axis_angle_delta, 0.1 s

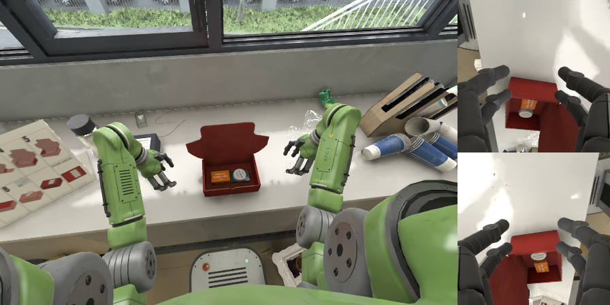R 428 -300 141, 5 27 -96, -98 18 0, 62, tips 18 -39 146, 18 39 147, -18 39 147, -18 -39 147. L 431 181 141, 4 -28 -96, 99 16 0, 62, tips 18 39 146, 18 -39 146, -18 -39 146, -18 39 146. Base. Head -7 56. Camera 103 -9 747, 55 -7 -83, -13 -99 0

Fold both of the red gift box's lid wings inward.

right position: 0.0 0.0 1.3; gripper: 6.2; thumb: 0.0 0.0 0.0; index: 0.0 0.1 0.0; middle: 0.0 0.0 0.0; ring: 0.0 0.0 0.0
left position: 0.0 0.0 1.2; gripper: 6.3; thumb: 0.0 0.0 0.0; index: 0.0 0.0 0.0; middle: 0.0 -0.1 0.0; ring: 0.0 0.0 0.0
